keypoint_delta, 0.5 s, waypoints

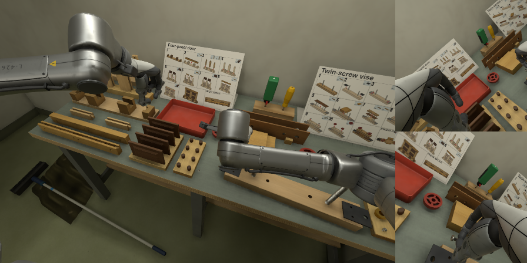R 129 538 434, -1 100 -2, 52 2 85, 0, tips 19 46 122, 19 60 124, 7 48 70, -11 46 62. L -138 353 474, 0 100 -1, -51 -1 -86, 5, tips 17 -35 123, 19 -67 124, 7 -47 80, -11 -43 71. Base. Head 11 46. Camera 1470, 0 72 69, 100 0 0

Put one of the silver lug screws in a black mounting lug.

R532501529409477487405486498t500505498i501495498m500500501r500500500 L501500500502499504497499496t500499500i500500500m500501499r500500500 B500500500
